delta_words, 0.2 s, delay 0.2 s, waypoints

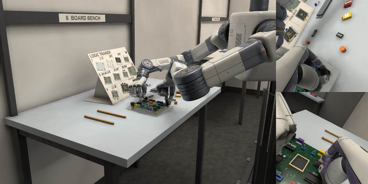R 14 399 1259, 8 93 -37, -51 -28 -81, 0, tips 21 44 80, 17 48 125, 6 43 75, -10 40 66, -22 39 60. L 150 396 1247, 0 100 1, 39 1 -92, 6, tips 15 -31 124, 16 -59 126, 6 -45 63, -10 -43 56, -22 -42 51. Base. Camera 433, 0 27 96, 100 0 0

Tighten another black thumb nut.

R down 15 away 2 tipaway 1 ccw 1 tipright 1t501500501i498505501m500500500r500500501l500500500 L left 2 down 2 cw 3 close 6t503469486i507534482m500500500r500500500l501501500 B500500500
